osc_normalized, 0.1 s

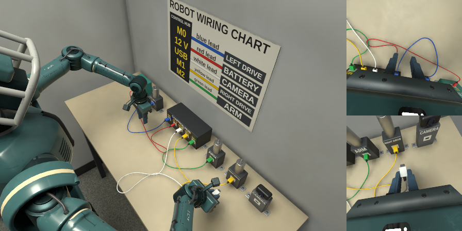R 517 -343 102, 70 -1 -72, -1 -100 0, 17. L 502 146 131, 0 1 -100, 0 100 1, 34. Base. Camera 131 -604 954, 43 58 -70, 80 -60 0

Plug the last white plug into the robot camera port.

[0.000, 0.000, 0.000, 0.000, 0.000, 0.000, 1.00, 0.000, 0.000, 0.000, 0.000, 0.000, 0.000, 0.38, 0.000, -0.096, 0.000]
